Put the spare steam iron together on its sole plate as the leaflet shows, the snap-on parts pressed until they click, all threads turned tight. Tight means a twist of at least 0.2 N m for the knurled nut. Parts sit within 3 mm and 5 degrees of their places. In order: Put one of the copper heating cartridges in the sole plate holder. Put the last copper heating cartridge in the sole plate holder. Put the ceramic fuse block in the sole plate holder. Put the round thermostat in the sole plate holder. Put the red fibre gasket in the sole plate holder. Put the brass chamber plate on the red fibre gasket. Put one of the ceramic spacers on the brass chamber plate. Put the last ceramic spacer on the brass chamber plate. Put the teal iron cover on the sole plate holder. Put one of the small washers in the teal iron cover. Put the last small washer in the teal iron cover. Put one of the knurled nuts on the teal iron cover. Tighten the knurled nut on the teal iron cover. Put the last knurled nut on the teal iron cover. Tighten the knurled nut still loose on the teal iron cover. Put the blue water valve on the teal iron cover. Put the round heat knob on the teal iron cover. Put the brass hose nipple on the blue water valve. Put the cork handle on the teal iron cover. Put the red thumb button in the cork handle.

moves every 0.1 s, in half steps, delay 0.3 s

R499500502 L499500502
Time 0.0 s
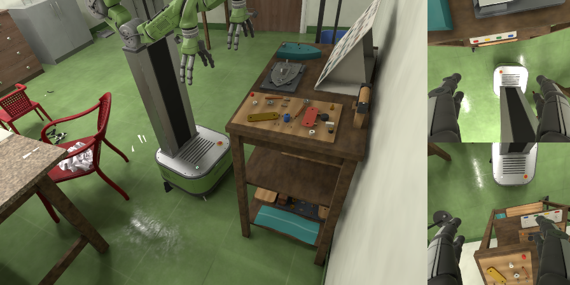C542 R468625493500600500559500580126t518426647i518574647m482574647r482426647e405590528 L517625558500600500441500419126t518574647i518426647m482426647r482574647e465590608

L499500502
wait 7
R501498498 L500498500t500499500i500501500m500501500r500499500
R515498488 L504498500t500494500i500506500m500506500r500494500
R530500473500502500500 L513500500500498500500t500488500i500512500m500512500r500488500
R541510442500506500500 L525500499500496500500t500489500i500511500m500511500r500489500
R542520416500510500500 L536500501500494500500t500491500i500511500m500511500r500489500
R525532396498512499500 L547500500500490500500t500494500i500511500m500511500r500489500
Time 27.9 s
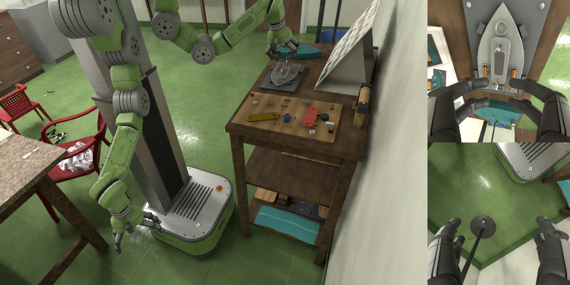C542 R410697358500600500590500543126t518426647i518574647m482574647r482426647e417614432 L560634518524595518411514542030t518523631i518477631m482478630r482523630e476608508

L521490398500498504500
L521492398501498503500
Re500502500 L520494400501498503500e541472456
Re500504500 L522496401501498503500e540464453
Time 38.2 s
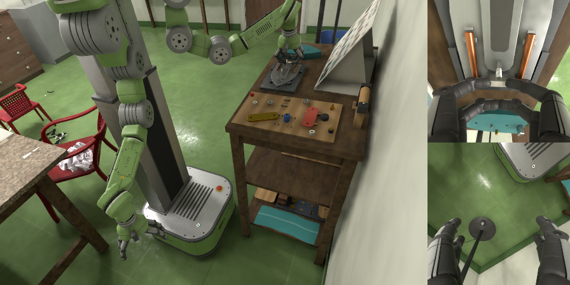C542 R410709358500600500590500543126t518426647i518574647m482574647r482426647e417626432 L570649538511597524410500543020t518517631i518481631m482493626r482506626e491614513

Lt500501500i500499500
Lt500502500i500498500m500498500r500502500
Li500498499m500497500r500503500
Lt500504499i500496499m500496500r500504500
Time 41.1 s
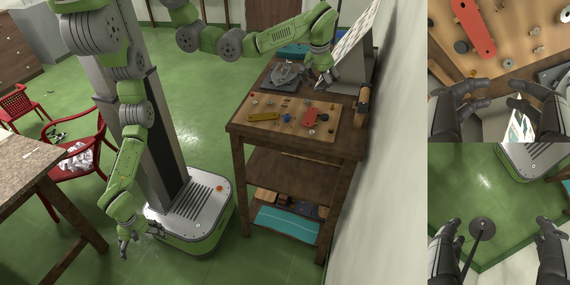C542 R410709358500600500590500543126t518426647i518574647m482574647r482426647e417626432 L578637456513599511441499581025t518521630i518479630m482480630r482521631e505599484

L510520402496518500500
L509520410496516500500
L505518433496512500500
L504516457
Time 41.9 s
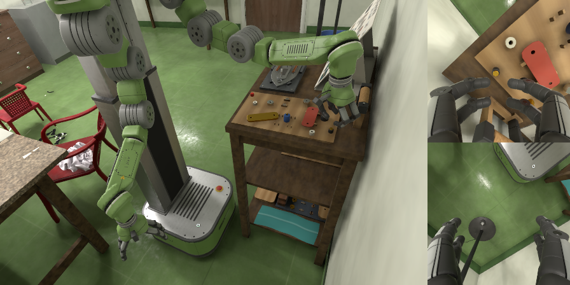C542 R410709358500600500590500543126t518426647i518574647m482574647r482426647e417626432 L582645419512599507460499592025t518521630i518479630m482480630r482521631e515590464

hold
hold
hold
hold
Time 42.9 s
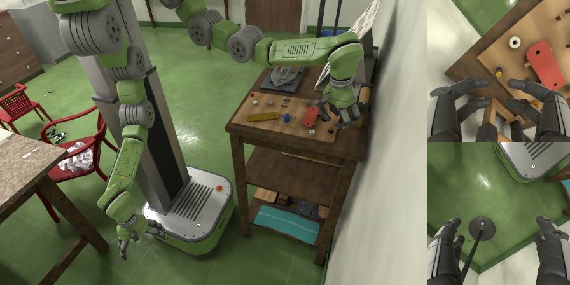C542 R410709358500600500590500543126t518426647i518574647m482574647r482426647e417626432 L582646418513599506460500592025t518521630i518479630m482480630r482521631e515591464

L499514502t501498500i500502500m500502500r500498500
L496520503t500495498i500507497m500507497r500493497
L496524503t500491496i500514493m500514493r500487493
L499526502t500501501i500498501m500498501r500502501
L499520502t500504503i500494504
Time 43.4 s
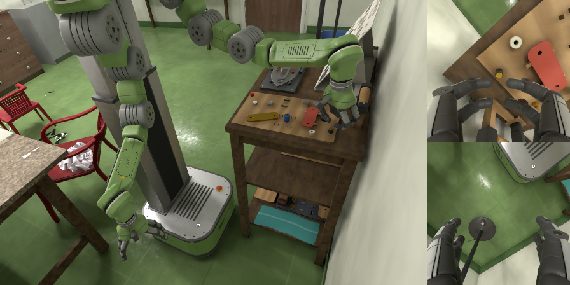C542 R410709358500600500590500543126t518426647i518574647m482574647r482426647e417626432 L583647418513599506460500592018t519518629i518483629m482484629r482516629e515591464

L499512502
L498508504r500504502
hold
hold
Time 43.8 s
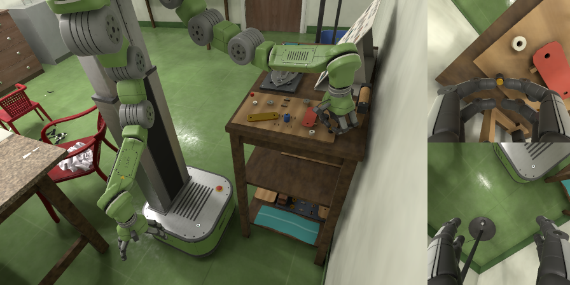C542 R410709358500600500590500543126t518426647i518574647m482574647r482426647e417626432 L582652418513599506460500592014t519516629i518486628m482486629r482514629e515593464

hold
Lt500496500i500503500m500502501r500497500
Lt500494500i500505500m500504501r500495500
Li500505500m500505500r500495500
Lt500501500i500502500m500505500r500495500
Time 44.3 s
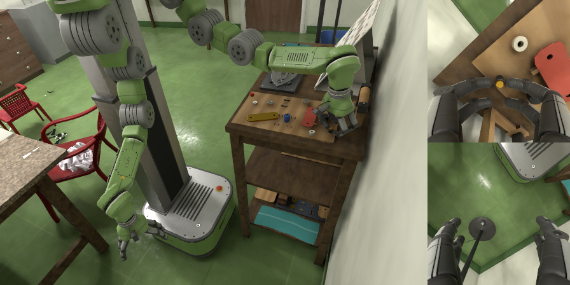C542 R410709358500600500590500543126t518426647i518574647m482574647r482426647e417626432 L582654418513599506460500592020t518518631i518482631m482482630r482518631e515593464

Li500500499m500505500r500495500
Lm500505500r500495500
Lm500505500r500495500
Lm500505500r500495500
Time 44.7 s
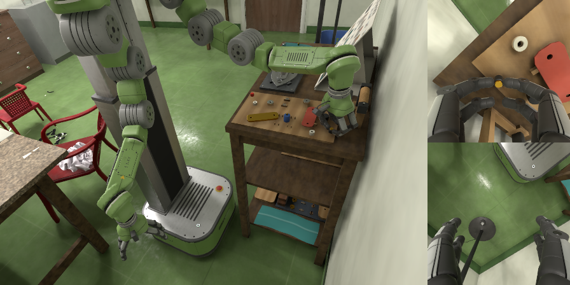C542 R410709358500600500590500543126t518426647i518574647m482574647r482426647e417626432 L582654418513599506460500592013t518514631i518485631m482487631r482513631e515593464

Lt500497499i500502499m500502499r500498499
Lt500493497i500509496m500507495r500493495
Lt500490495i500514493m500512492r500488492
Lt500490494i500515492m500513491r500487491
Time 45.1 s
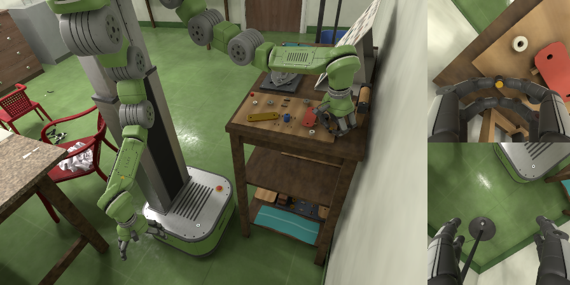C542 R410709358500600500590500543126t518426647i518574647m482574647r482426647e417626432 L582654418513599506460500592015t518516631i518485630m482493631r482507631e515593464

Lt500490495m500513492r500487492
Li500515492
hold
hold
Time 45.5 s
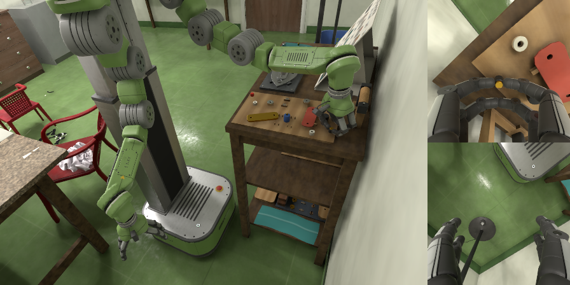C542 R410709358500600500590500543126t518426647i518574647m482574647r482426647e417626432 L582654418513599506460500592011t518513630i518486630m482494629r482506629e515593464

L496480503500504500500
L495462509500510500500
L488452528500530500500
L479452550500554500500
L469460568500570500500
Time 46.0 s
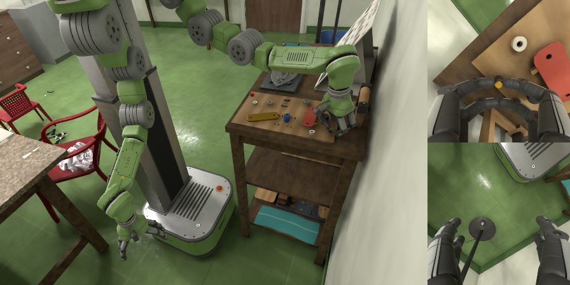C542 R410709358500600500590500543126t518426647i518574647m482574647r482426647e417626432 L582651418513599505462500592011t518512630i518486630m482494630r482506629e514593464

L467470577502576501500
L466480584502578501500
L466486584501578503500
L464492587503580504500
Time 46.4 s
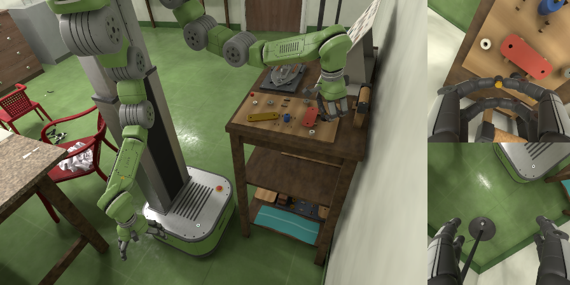C542 R410709358500600500590500543126t518426647i518574647m482574647r482426647e417626432 L579643427515599500494501600010t518512630i518486630m482494630r482506629e509598472

L464494587504580502500
L463496589502580501500
L462498591502580501500
Re500502500 L462502591502580501500e459484549
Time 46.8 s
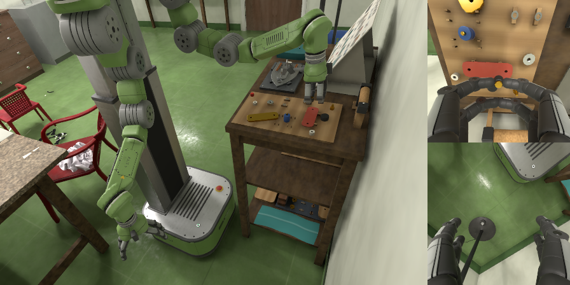C542 R410709358500600500590500543126t518426647i518574647m482574647r482426647e417626432 L570639446512599492556500583010t518512630i518486630m482494630r482506629e498603489

L463504589502580501500
L464506587502580501500
L462508586501578503500e473496531
L464510587502580501500e477504526
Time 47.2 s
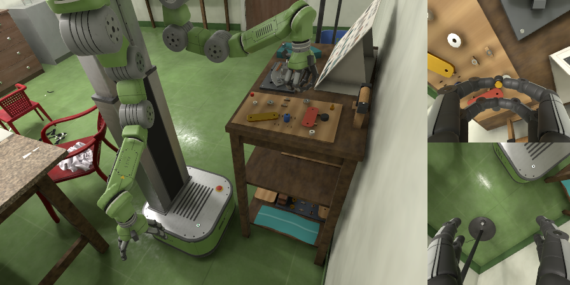C542 R410709358500600500590500543126t518426647i518574647m482574647r482426647e417626432 L563639462507599487589499545010t518512630i518486630m482494630r482506629e491602497

L466512584502580501500e479504523
L468516576502576501500e480500517
L469522568502568501500e484504514
L478528552502548501500e486510511
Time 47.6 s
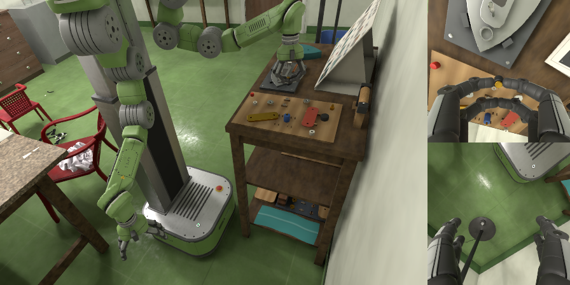C542 R410709358500600500590500543126t518426647i518574647m482574647r482426647e417627432 L555640480499599485599499489010t518512630i518486630m482494630r482506629e484601504

Re501496498 L485528533502528501500e490514506
L492518516502512501500e495508502
hold
hold
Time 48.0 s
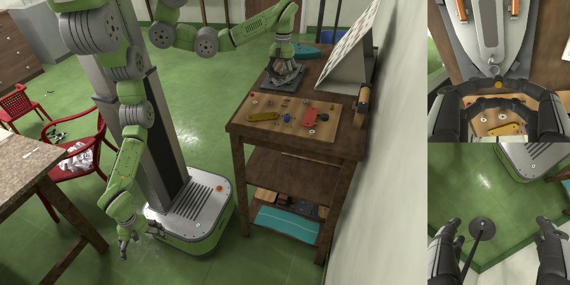C542 R410709358500600500590500543126t518426647i518574647m482574647r482426647e417627432 L549645494493599488583499445010t518512630i518486630m482494630r482506629e480602507

Lt500492496i500516491
hold
hold
hold
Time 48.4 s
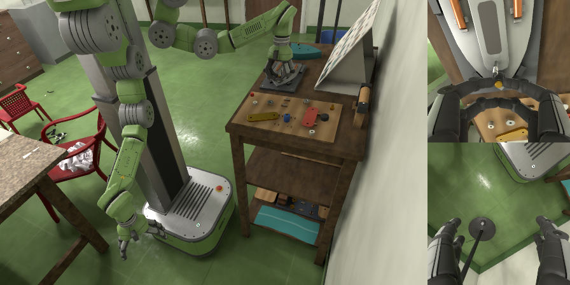C542 R410709358500600500590500543126t518426647i518574647m482574647r482426647e417626432 L548647496492599489580500440010t518512630i518486630m482494630r482506629e479603508

L497500501
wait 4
L499500502502500501500
L499502502
L500506500
L498508499
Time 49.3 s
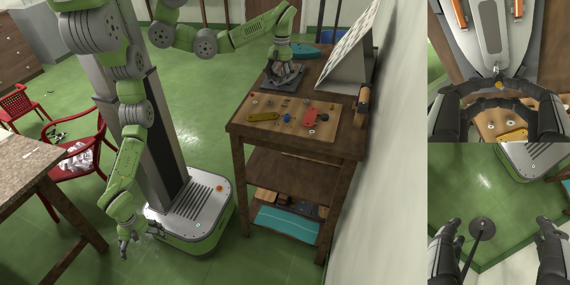C542 R410709358500600500590500543126t518426647i518574647m482574647r482426647e417626432 L548647496492599489580500440010t518513630i518486630m482494630r482506629e479603508

L497508501
L499508502
L499506502
L497506501
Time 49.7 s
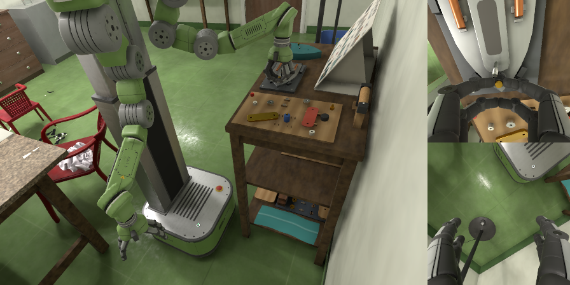C542 R410709358500600500590500543126t518426647i518574647m482574647r482426647e417626432 L548649496491599490580501440010t518513630i518486630m482494630r482506629e479604507

hold
hold
L497500501499500502500t500493497i500512493m500510494r500490494
L497498501t500498499i500504498m500504498r500496498
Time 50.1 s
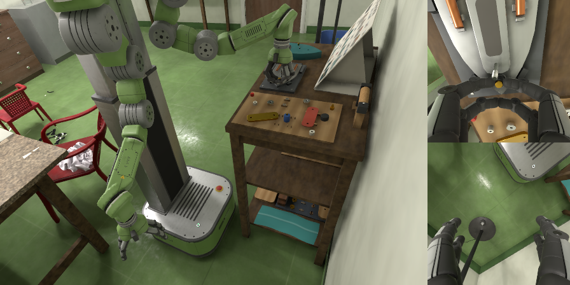C542 R410709358500600500590500543126t518426647i518574647m482574647r482426647e417626432 L548650496491599490580501440010t518513630i518487630m482494630r482506629e479605507

Lt500501500i500499500m500499500r500501500
L499498502t500501500
Lt500502500i500498500m500498500r500502500
Lt500502500i500498500m500498500r500502500
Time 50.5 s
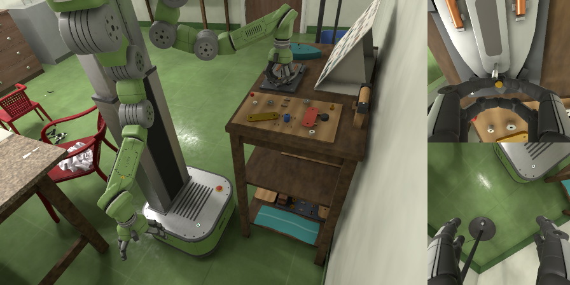C542 R410709358500600500590500543126t518426647i518574647m482574647r482426647e417626432 L548650496491599489580501440011t519514631i518486631m482494630r482506630e479605508

Lt500503500i500497500m500497500r500503500
Li500498500
L498496499t500501500i500500499m500494500r500506500
L498482499t500505500i500495500m500489501r500511501
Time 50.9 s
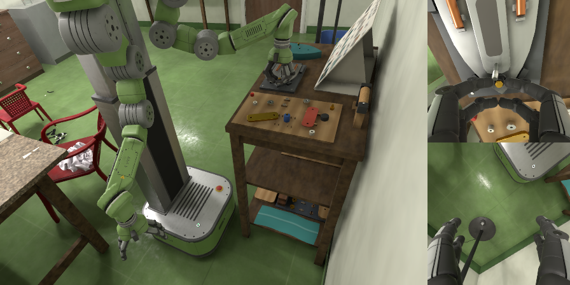C542 R410709358500600500590500543126t518426647i518574647m482574647r482426647e417626432 L548650496491599489580501440017t518517631i518483631m482491630r482509630e479605508

L499466493t500510500i500489500m500485501r500516501
L508458463503498499500t500511501i500489500m500486500r500514500
L513458432504494497500t500507501i500493500
L517466410505492496500r500505500
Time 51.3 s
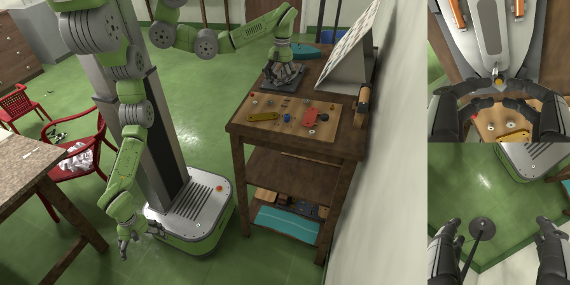C542 R410709358500600500590500543126t518426647i518574647m482574647r482426647e417626432 L548648496491599489580501440024t518520631i518480631m482483631r482516630e479604507

L520476400505492496500t500500499
L523484395505492496500
Re500502500 L523488395503492495500e538492457
Re500504500 L520492396503494495500e536482453
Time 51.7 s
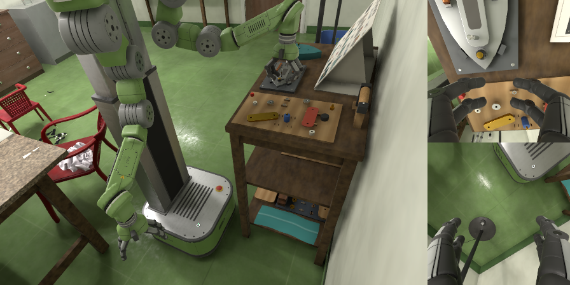C542 R410709358500600500590500543126t518426647i518574647m482574647r482426647e417626432 L552640481493599492583501444042t519529631i518472631m482472630r482528630e483600504

L520496396503494495500e536480449
L520498396503492495500e537484445
L520504396503492495500
L522512401503492495500
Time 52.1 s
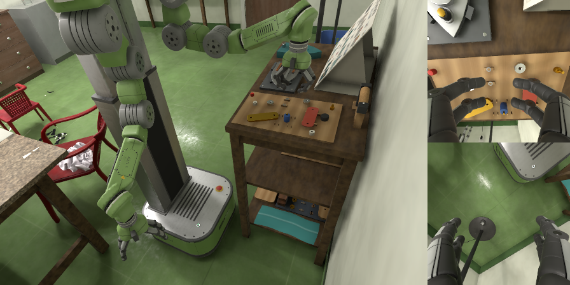C542 R410709358500600500590500544126t518426647i518574647m482574647r482426647e417626432 L557638459496600496585502448041t519529630i518472631m482472630r482529631e492598495

L519518411503492495500
L512524438
L506526467
L504518488
